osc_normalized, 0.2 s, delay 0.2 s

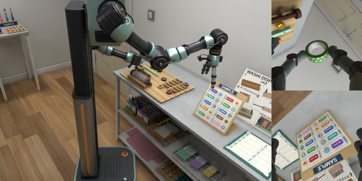R 594 -113 306, 0 0 -100, 0 100 0, 126, tips 0 -75 146, 12 74 147, -12 74 147. L 231 471 140, 7 92 -39, -68 33 65, 58, tips 0 28 149, 12 -71 147, -12 -24 150. Base. Camera 115 -1217 943, 6 84 -55, 100 -5 4

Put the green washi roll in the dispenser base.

[0.002, -0.001, -0.001, 0.000, 0.000, 0.000, -1.00, 0.000, 0.000, 0.000, 0.000, 0.000, 0.000, 0.000, 0.000, 0.000, 0.019, -0.133, -0.009, -0.284, -0.243, 0.302, 0.31, 0.000, 0.000, 0.000, 0.000, 0.000, 0.000, 0.000, 0.000, 0.000, 0.000, 0.000, 0.000]
